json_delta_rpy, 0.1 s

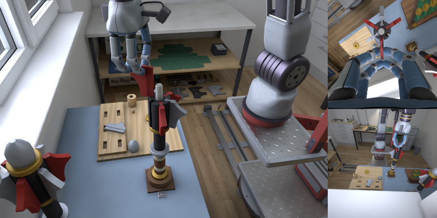R 777 132 420, -6 0 -100, 48 88 -3, 2, tips 18 -10 145, 18 8 145, -18 7 146, -18 -3 146. Base. Camera 790 617 686, -13 -77 -63, -99 16 1

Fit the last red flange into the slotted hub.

{"arm": {"position": {"x": 0.0, "y": -0.1, "z": -1.2}, "grip": 0.00}}
